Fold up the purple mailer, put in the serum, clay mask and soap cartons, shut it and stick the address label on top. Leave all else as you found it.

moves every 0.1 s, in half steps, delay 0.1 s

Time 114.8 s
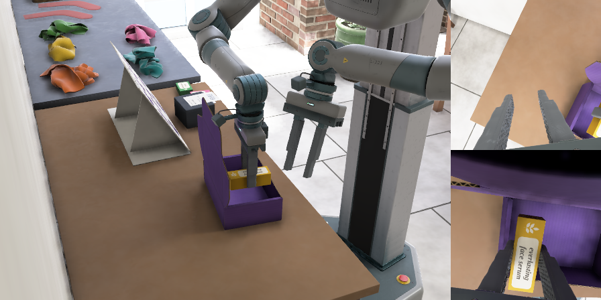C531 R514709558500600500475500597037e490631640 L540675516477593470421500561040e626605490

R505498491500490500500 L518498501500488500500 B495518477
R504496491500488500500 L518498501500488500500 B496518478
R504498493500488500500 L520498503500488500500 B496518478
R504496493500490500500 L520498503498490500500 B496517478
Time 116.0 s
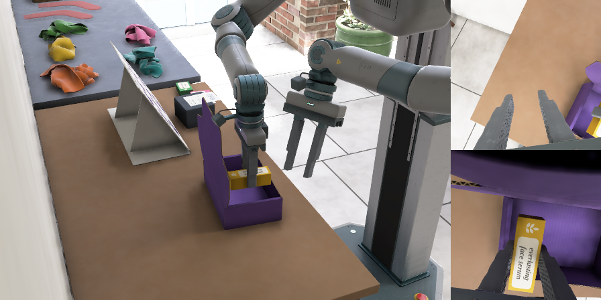C531 R514709558500600500475500597037e506630642 L540675516477593471420500561040e614606476

R502498496500492500500 L516496503500492500500 B496513483
R502498496500492500500 L516498503500492500500 B496513483
R502496496500492500500 L516498503500492500500 B497512484
R502496494500492500500 L514498503500492500500 B497512485
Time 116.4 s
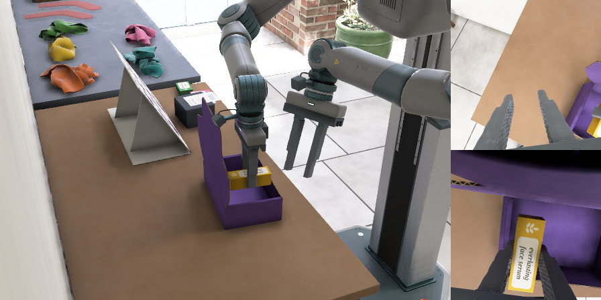C531 R514709558500600500475500597037e511629642 L540675516477593470420500561040e611607472

R504496494 L512498503500494500500 B497511486
R504498496500494500500 L512498502500494500500 B497511486
R504498496498494500500 L512498502500494500500e498496500 B497509487
R502498498498494500500 L512498502500494500500 B498509488
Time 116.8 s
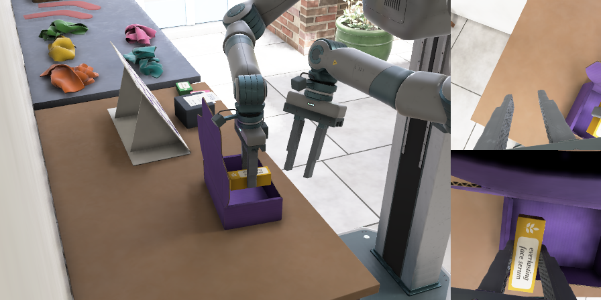C531 R514709558500600500475500597037e513629642 L540675516477593471421500561040e608607470

R502498498500494500500 L510498502498494500500 B498508490
R502498500500496500500 L508498502 B498507491
R502498498500496500500 L508498502500496500500 B498506492
R502496500 L508498504500496500500 B498506492
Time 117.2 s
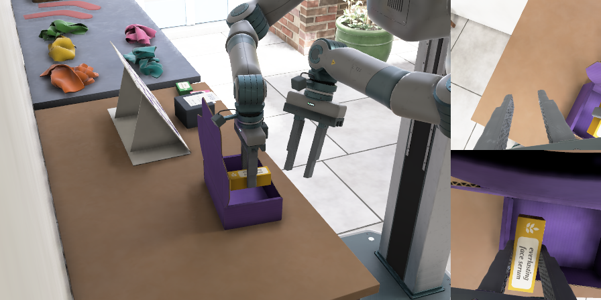C531 R514710558500600500475500597037e516629642 L540675516477593470420500561040e605607468

R502496500500496500500 L508496504 B499505493
B499504495
L504498502500498500500 B499503496
R502498502 L504498504 B499503497
